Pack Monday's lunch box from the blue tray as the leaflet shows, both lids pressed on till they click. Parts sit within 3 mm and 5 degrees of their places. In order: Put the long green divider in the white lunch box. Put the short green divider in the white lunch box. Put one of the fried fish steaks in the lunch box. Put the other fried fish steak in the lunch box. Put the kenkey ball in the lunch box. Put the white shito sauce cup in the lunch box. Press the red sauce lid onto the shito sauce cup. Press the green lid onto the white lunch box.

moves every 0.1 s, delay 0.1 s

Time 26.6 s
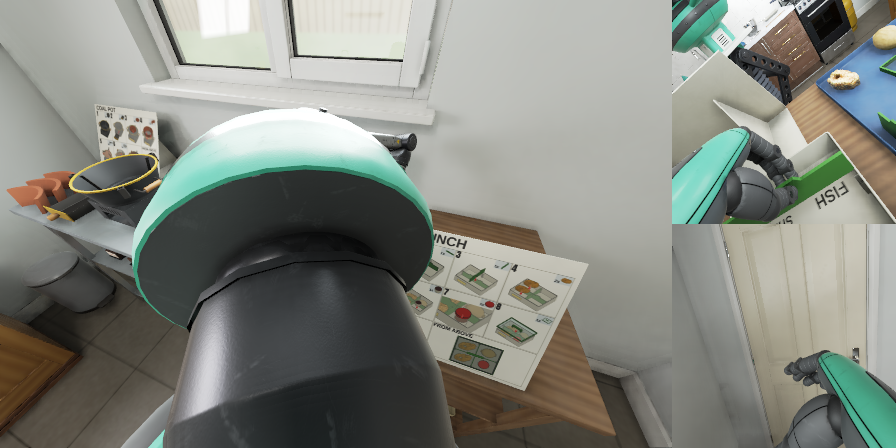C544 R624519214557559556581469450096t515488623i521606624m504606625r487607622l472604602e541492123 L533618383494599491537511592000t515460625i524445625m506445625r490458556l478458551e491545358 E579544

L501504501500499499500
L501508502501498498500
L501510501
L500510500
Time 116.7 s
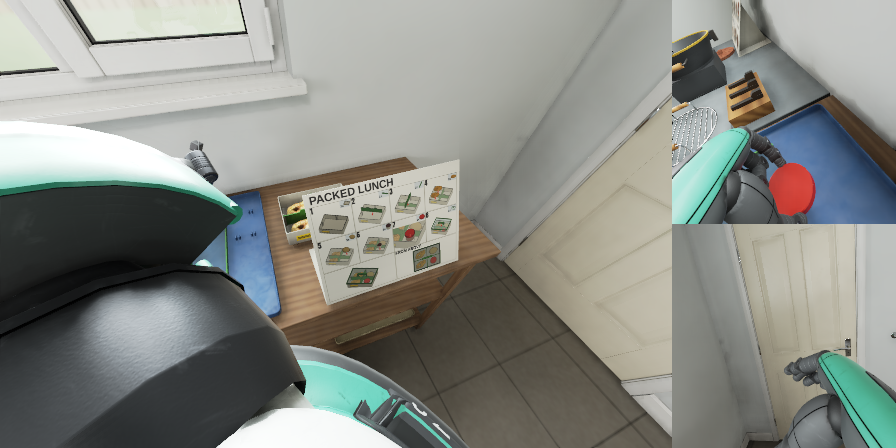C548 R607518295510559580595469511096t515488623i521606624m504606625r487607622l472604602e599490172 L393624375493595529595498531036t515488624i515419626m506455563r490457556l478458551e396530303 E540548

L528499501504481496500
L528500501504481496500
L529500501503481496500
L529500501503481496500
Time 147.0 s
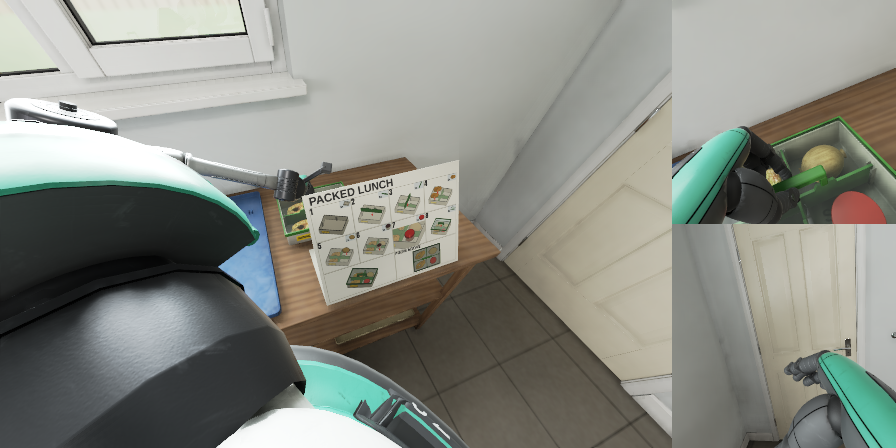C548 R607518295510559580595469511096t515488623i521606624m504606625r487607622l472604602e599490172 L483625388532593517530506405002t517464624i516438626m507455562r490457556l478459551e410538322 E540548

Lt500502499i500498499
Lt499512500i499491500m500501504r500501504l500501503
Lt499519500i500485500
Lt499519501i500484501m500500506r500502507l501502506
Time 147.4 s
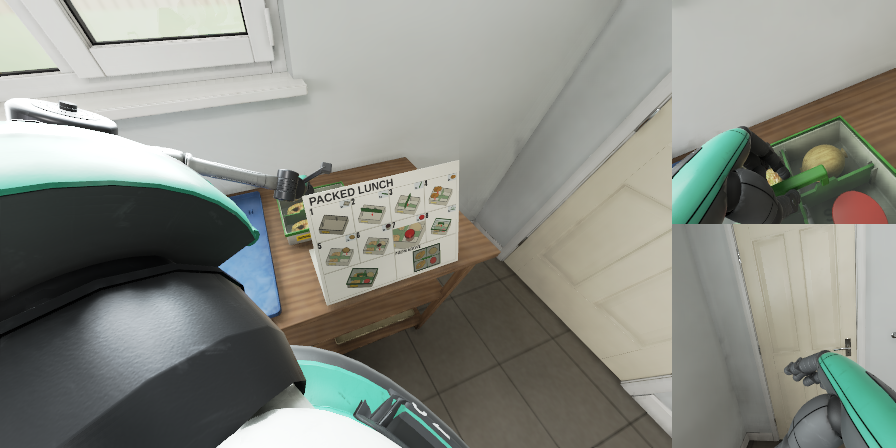C548 R607518295510559580595469511096t515488623i521606624m504606625r487607622l472604602e599490172 L483625388532593517530506405007t517467623i515434625m507456563r490457557l478459551e410538322 E540548

Li500491500m499500506r500500504l500501504
Lt499505500i500498500m499500506r500499503l500500502
Lm500500505r500500502l500500502
hold
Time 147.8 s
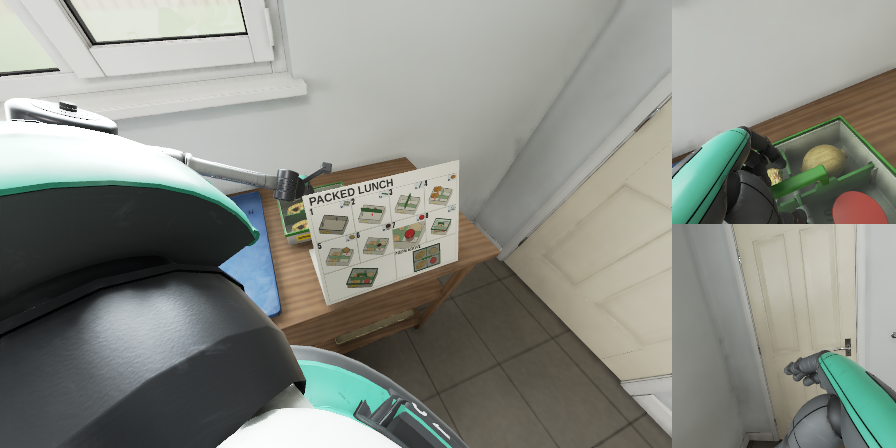C548 R607518295510559580595469511096t515488623i521606624m504606625r487607622l472604602e599490172 L483625388532593517530506405032t515486624i515420625m506456571r490458563l478460557e410538322 E540548

Lm500500502
Lr500501501l501500502
Lr500501501
hold
L500500500r500500501
L499496499r500500501
L497488498
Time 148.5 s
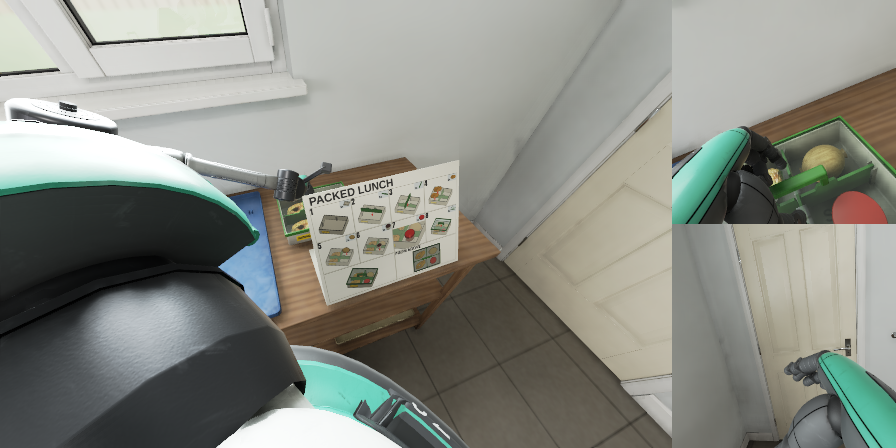C548 R607518295510559580595469511096t515488623i521606624m504606625r487607622l472604602e599490172 L483625388532593517530506405032t515486624i515421625m506456574r490460565l479461560e410538322 E540548

L492478494
L485473486
L477472476e475479472
L470474468e471477462
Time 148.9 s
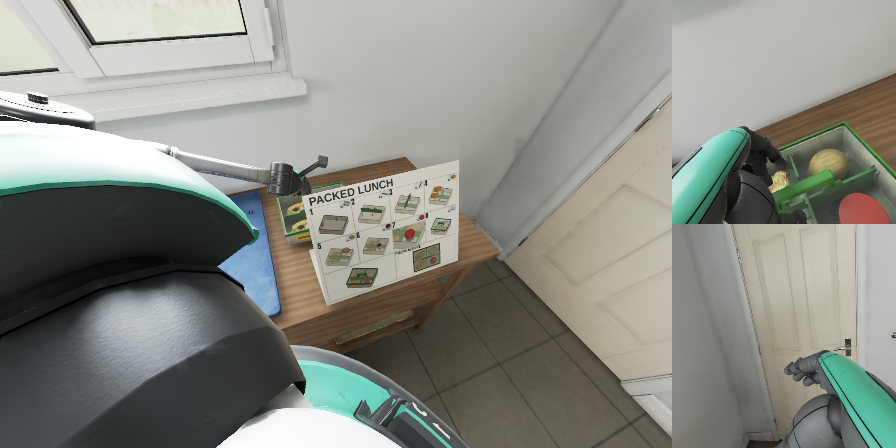C548 R607518295510559580595470511096t515488623i521606624m504606625r487607622l472604602e599490172 L480618385532593517530507405032t515486624i515421625m506456574r490460566l479461560e406534317 E540548

L466477464
L465476463
L467479465499500500500
L471481468
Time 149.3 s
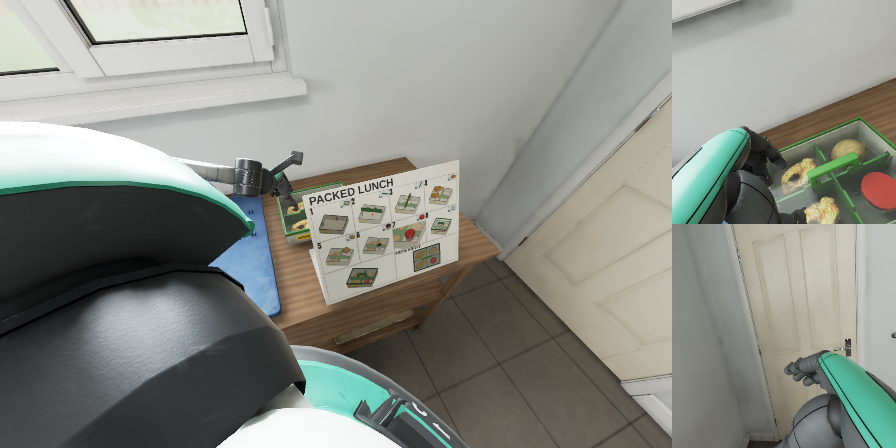C548 R607518295510559580595469511096t515488623i521606624m504606625r487607622l472604602e599490172 L467608372532593517531507405032t515486624i515421625m506456574r490460566l479461560e395524301 E540548

L477485474
L483489481
L489493489
hold
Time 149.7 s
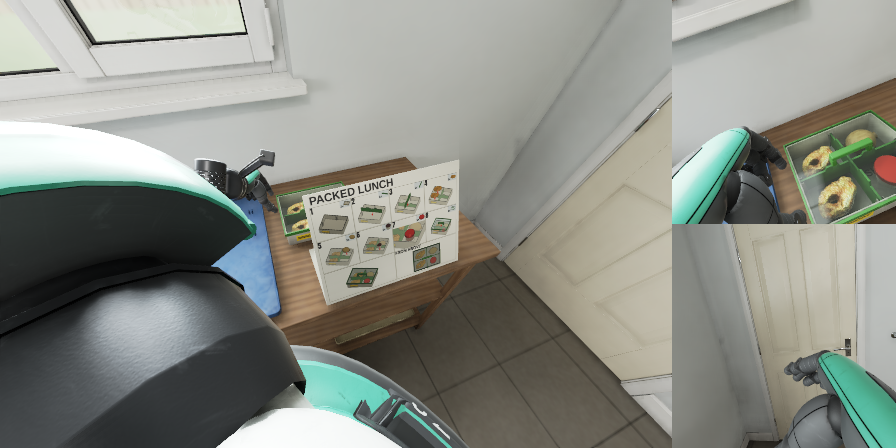C548 R607518295510559580595469511096t515488623i521606624m504606625r487607622l472604602e599490172 L457601361532593517531507405032t515486624i515421625m506456574r490460566l479461560e391514285 E540548

hold
hold
L500500500
hold
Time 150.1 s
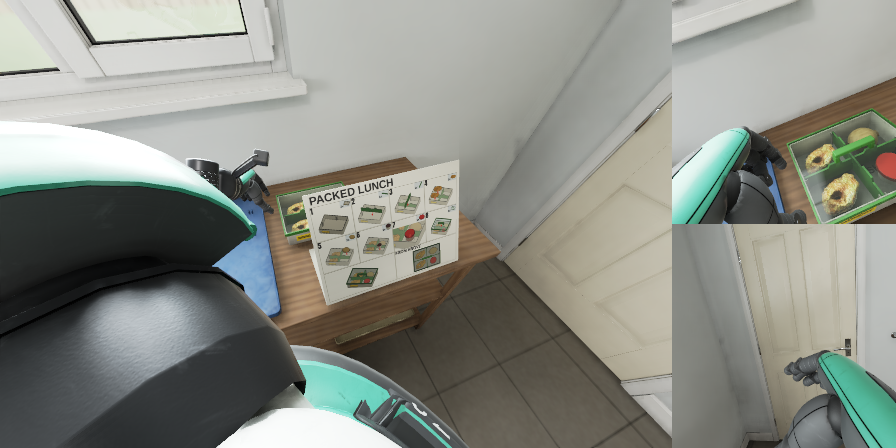C548 R607518295510559580595469511096t515488623i521606624m504606625r487607622l472604602e599490172 L456601360532593516531506405032t515486624i515421625m506456574r490460566l479461560e391513283 E540548

hold
hold
hold
hold
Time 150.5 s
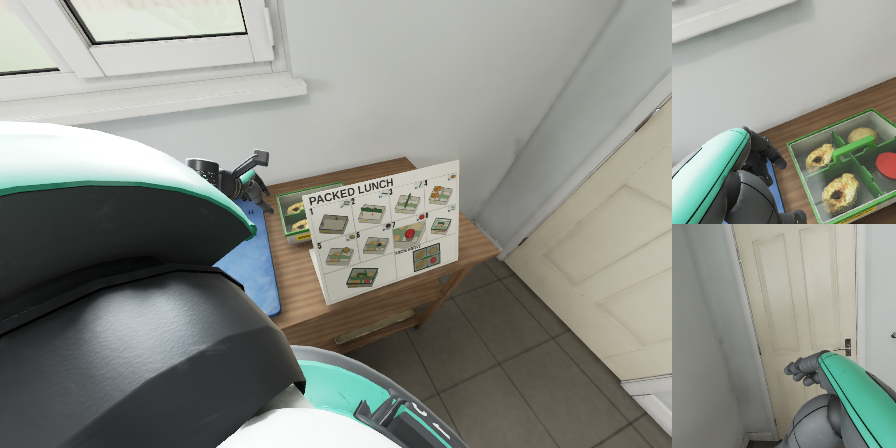C548 R607518295510559580595469511096t515488623i521606624m504606625r487607622l472604602e599490172 L456601360532593516531506405032t515486624i515421625m506456574r490460566l479461560e391513283 E540548

hold
hold
hold
hold
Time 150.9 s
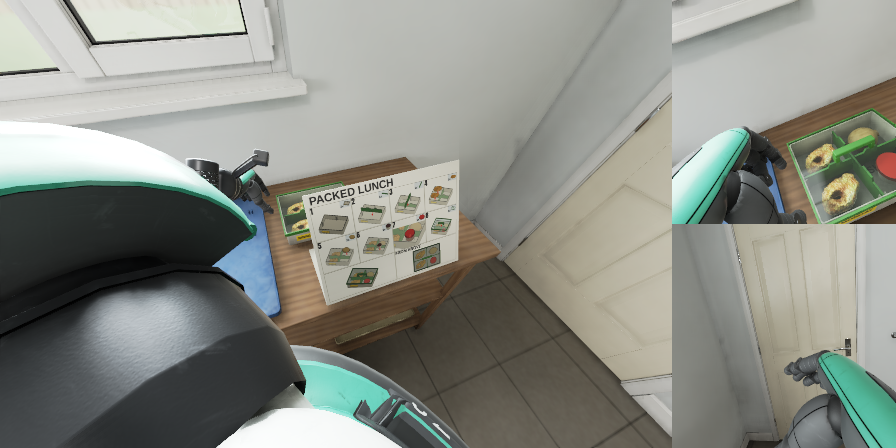C548 R607518295510559580595469511096t515488623i521606624m504606625r487607622l472604602e599490172 L456601360532593516531506405032t515486624i515421625m506456574r490460566l479461560e391513283 E540548

done
